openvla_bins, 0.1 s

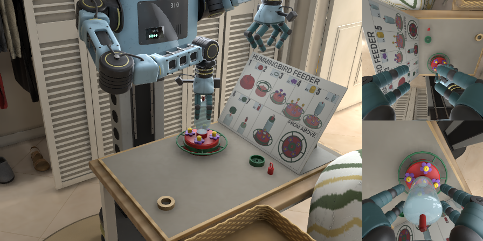R 72 -27 1276, -1 88 47, 2 -47 88, 62, tips 19 -39 122, 19 39 122, -19 39 122, -19 -39 122. L 254 -214 1138, -2 89 47, -84 24 -49, 45, tips 19 31 115, 19 -31 115, -19 -31 115, -19 31 115. Base. Camera 711, 1 -89 -46

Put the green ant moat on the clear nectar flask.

128 119 123 128 128 128 141 128 128 128 128 128 128 128 128 128 128 128 128 128 144 133 128 137 133 104 128 128 128 128 128 128 128 128 128 128 128 128 128 128 128
